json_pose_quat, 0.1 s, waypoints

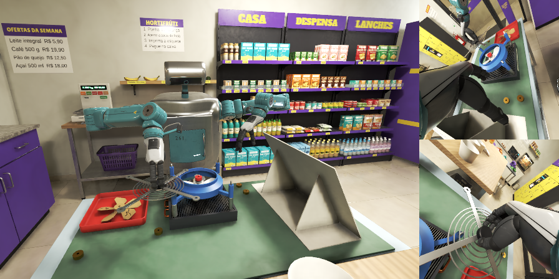R 644 -145 977, 1 0 -100, 100 -10 1, 29, tips 15 21 124, 24 64 125, 6 66 125. L 418 235 995, 0 0 -100, -57 82 0, 96, tips 15 12 123, 24 -106 124, 6 -106 126. Base. Camera 1263 -117 1291, -94 20 -28, 21 98 -1
{"right": {"position": [0.644, -0.145, 0.977], "rotation": [0.003, 0.741, 0.672, 0.001], "gripper": 0.029, "thumb": [0.015, 0.021, 0.124], "index": [0.024, 0.064, 0.125], "middle": [0.006, 0.066, 0.125]}, "left": {"position": [0.418, 0.235, 0.995], "rotation": [0.002, -0.296, 0.955, -0.001], "gripper": 0.096, "thumb": [0.015, 0.012, 0.123], "index": [0.024, -0.106, 0.124], "middle": [0.006, -0.106, 0.126]}, "base": [0.000, 0.000, 0.000]}

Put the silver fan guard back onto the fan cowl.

{"right": {"position": [0.583, -0.068, 0.978], "rotation": [0.002, 0.741, 0.671, 0.000], "gripper": 0.015, "thumb": [0.017, 0.047, 0.117], "index": [0.022, 0.052, 0.121], "middle": [0.005, 0.055, 0.120]}, "left": {"rotation": [0.001, -0.300, 0.954, -0.002], "index": [0.024, -0.106, 0.125], "middle": [0.006, -0.107, 0.126]}, "base": [0.000, 0.000, -0.001]}
